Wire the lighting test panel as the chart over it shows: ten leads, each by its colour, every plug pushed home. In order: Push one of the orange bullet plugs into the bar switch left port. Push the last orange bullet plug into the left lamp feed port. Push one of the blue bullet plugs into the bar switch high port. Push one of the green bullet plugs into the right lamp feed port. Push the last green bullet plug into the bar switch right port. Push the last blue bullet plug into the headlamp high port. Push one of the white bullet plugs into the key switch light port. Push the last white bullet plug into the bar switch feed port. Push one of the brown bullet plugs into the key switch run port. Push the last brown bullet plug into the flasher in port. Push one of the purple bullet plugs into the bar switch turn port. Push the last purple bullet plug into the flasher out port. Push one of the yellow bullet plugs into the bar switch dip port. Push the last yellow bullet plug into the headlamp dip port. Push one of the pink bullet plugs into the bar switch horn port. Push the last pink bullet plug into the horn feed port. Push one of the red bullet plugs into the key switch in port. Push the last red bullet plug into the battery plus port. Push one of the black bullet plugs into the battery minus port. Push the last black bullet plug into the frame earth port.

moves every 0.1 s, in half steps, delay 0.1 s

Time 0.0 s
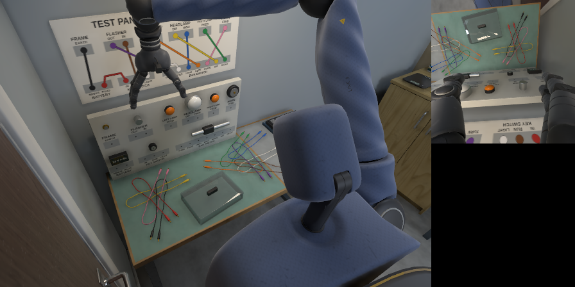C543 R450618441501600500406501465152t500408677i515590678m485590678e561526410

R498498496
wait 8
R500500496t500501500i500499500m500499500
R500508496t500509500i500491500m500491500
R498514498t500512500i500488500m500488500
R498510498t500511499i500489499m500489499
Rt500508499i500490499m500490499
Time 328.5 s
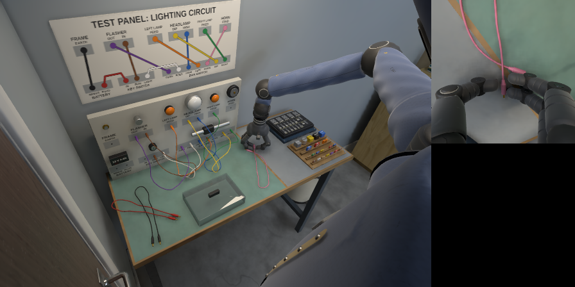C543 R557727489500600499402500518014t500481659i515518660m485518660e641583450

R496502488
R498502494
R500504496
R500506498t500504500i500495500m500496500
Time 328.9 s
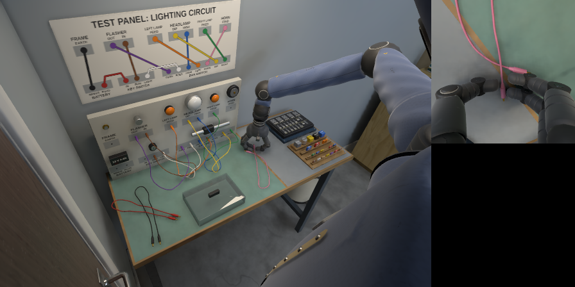C543 R557728487500600500402500518014t500481658i515518660m485518660e641584450

hold
Rm500496501
Rt500503501i500496501m500496501
Ri500496501m500496501
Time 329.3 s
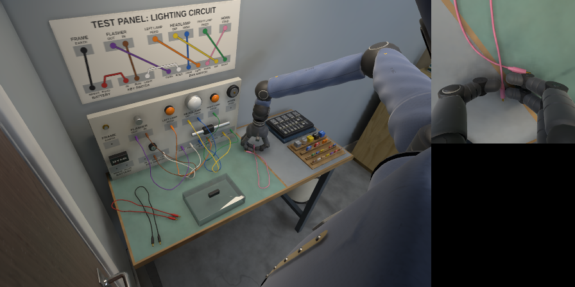C543 R556728487500600500402500518007t500485658i515514659m485514659e641584450

Rt500498501i500496501m500501501
Ri500495500
Ri500495500
hold
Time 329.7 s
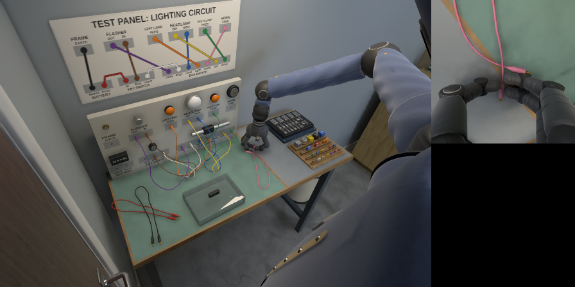C543 R556728487500600500402500518003t500485658i515509659m485512659e641584450

Ri500496501
Ri500496501
Rt500501500i500500501m500500501
Rt500511495i500493496m500492496
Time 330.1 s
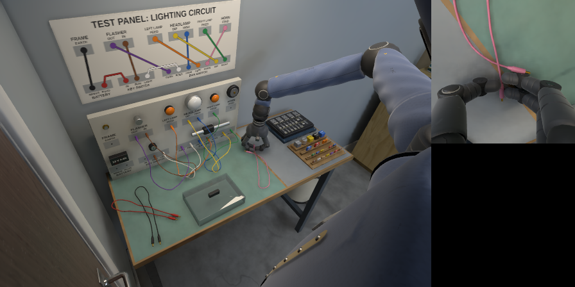C543 R556728487500600500402500518002t500484658i515506660m485513659e641584450

Rt500519488i500486490m500484491
Rt500523484i500481487m500480488
hold
Ri500482489m500481490
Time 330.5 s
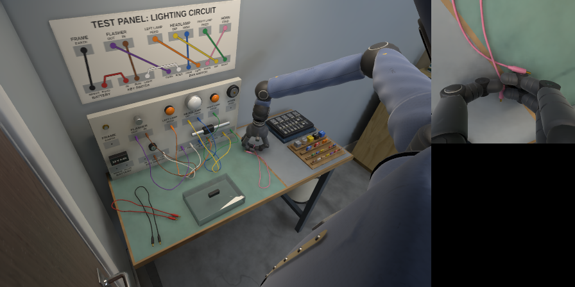C543 R556728487500600500402500518000t500489656i515504658m485511658e641584450

Rt500520486
hold
Rt500521485
hold
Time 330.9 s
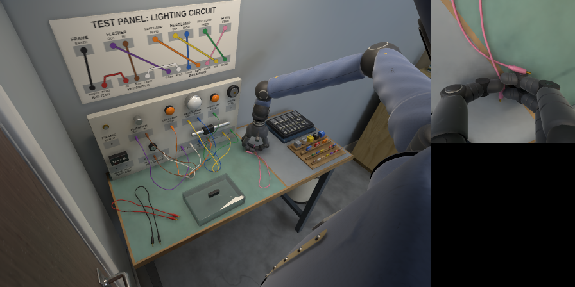C543 R556728487500600500402500518000t500489656i515504658m485510658e641584450

Rt500520486
R504498496t500512492i500491494m500489494
R504496496t500499499i500505499m500500499
R502494498t500492502i500513501m500507501
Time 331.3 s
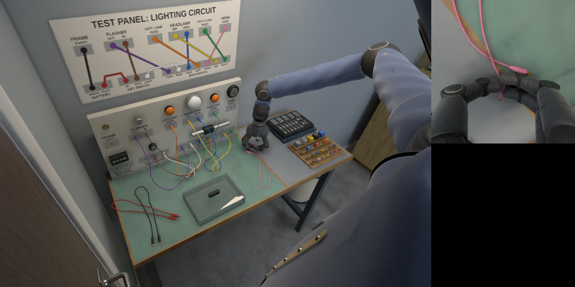C543 R556728487500600500402500518000t500489656i515504658m485511658e641584450

R502496500t500491503i500514502m500508502
R502498502t500492503i500511502m500507502
R500502502t500496501i500504501m500503501
R500504500t500498501i500502501m500502501
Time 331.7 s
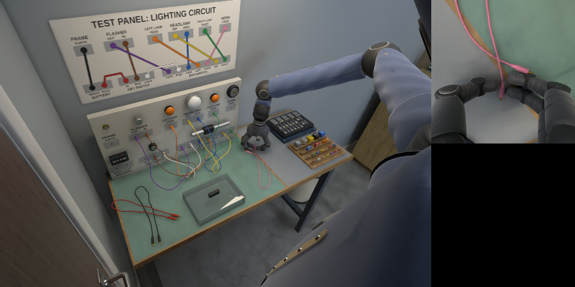C543 R557728488500600499402500518014t500481658i515518660m485518660e642584450

R500506498t500502501i500500501m500500501
Rt500505501i500496501m500496501
hold
Rt500504501i500496501m500496501
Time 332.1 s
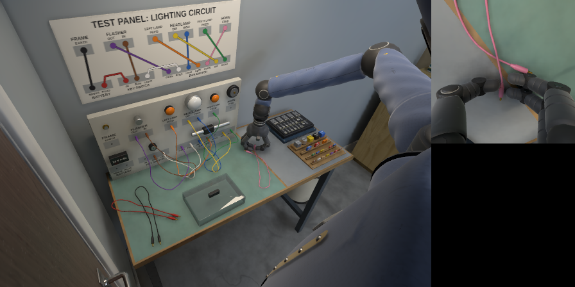C543 R557728488500600500402500518008t500484658i515515660m485515660e641584450

Rt500503501i500496501m500496501
R504506498t500503501i500495501m500496501
Rt500498500i500495500m500501500
Rt500497500i500495500m500501500
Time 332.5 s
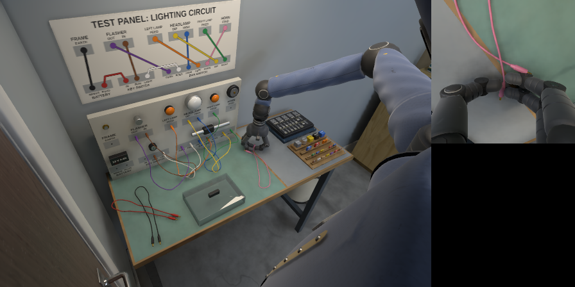C543 R556728488500600500402500518003t500487658i515511660m485513660e641584450

Ri500495500
hold
Ri500496501
Ri500496501
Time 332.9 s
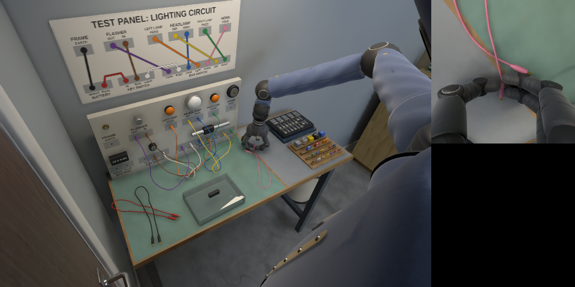C543 R556728488500600499402500518003t500485657i515507659m485513659e641584450

Ri500496501
Rt500506498i500496498m500496499
Rt500516491i500490493m500488494
Rt500523485i500483488m500481489
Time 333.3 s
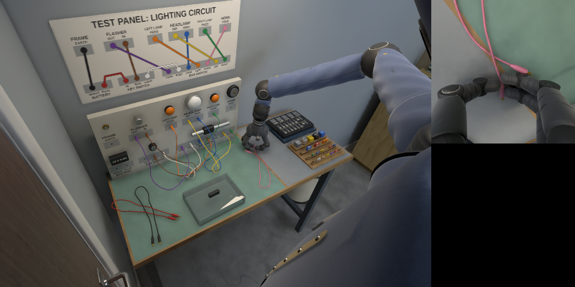C543 R556728488500600499402500518000t500486657i515504659m485512659e641584450

Rt500523485i500482488m500480489
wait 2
Ri500482488
Rt500521485
hold
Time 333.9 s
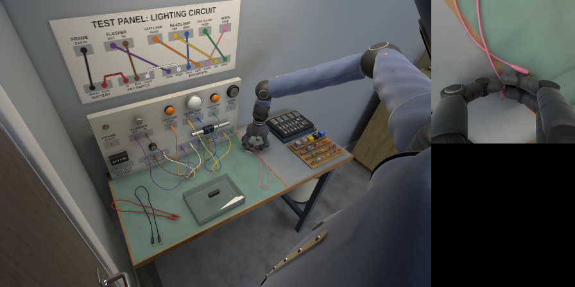C543 R557728488500600500402500518000t500489656i515504658m485512658e641584450

hold
R502498496
R502490496
R500470492502498500500i500481488m500480489
R494450482506494502500t500519487i500483490m500482490e518478496
R481436458510486508500t500517490i500485492m500484492e536470489
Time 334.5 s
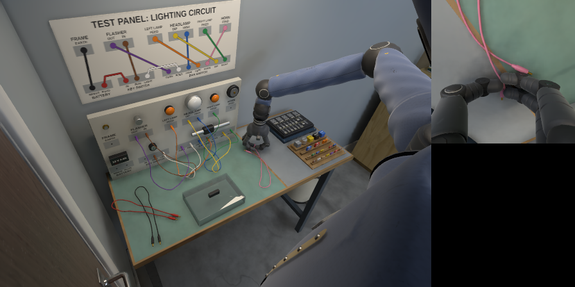C543 R557724488500600501401500516000t500489657i515504659m485511659e644581449

R470434437516478512500t500514492i500488493m500487494
R452440425522470517500t500512493i500490494m500489495
R436448424525462523500
R422452438525458527500i500489493
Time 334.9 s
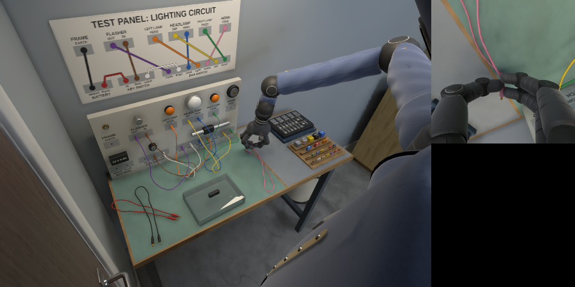C543 R548711474487598514401488496000t500488658i515504660m485511660e656578445

R411454458525456529500m500488494e540504483
R404458482521458529500t500513492e522506489
R402466509517462528500t500514491i500488492e506508498
R413486534513470522500m500487493e482512506
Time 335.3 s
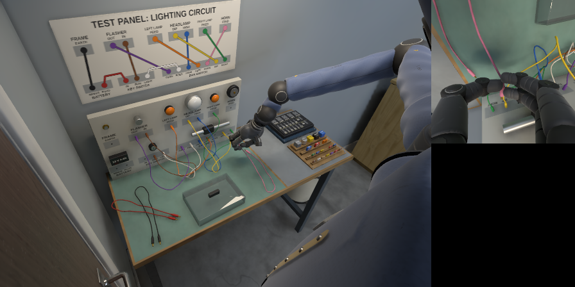C543 R530702467465591522410474466000t500488658i515504661m485511660e659578443

R425508554506480516500t500515491i500487492
R444530559504490510500t500515490
R463546555502496504500i500486491m500486492
R475548543t500516490
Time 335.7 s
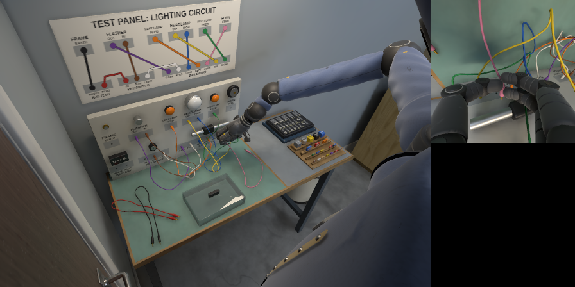C543 R512705479452585520420467450000t500488658i515504661m485511660e650583447

R485544528t500516489e468520511
R492532516t500517489i500485490m500485492
R494518510m500484491
R496508504t500518488
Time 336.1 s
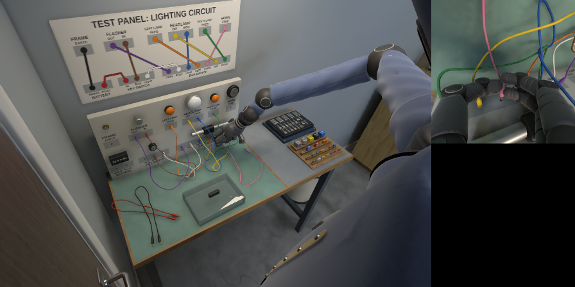C543 R509714485451585520420466450000t500488658i515504661m485511660e645585449

Rt500517489m500485491
Rt500514491i500488492m500487493
Rt500512493i500489493m500489494
R498496500
